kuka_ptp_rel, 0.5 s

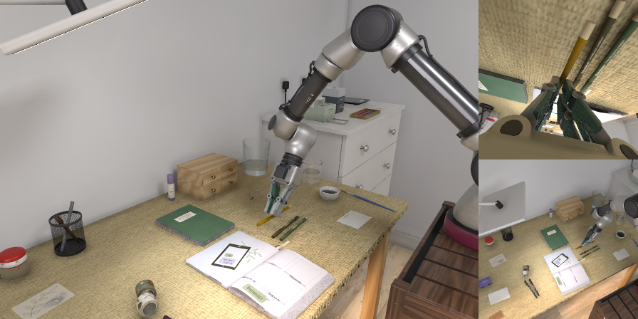R joints -5 42 103 52 44 55, 787 54 61, 2 54 -84, -100 2 -1, 8. Camera 249 882 563, 60 -73 -33, -77 -64 1

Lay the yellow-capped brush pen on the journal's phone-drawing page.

PTP_REL {A1 -11.01, A2 -2.63, A3 0.97, A4 5.88, A5 -7.19, A6 10.57}
GRIP(0.5)
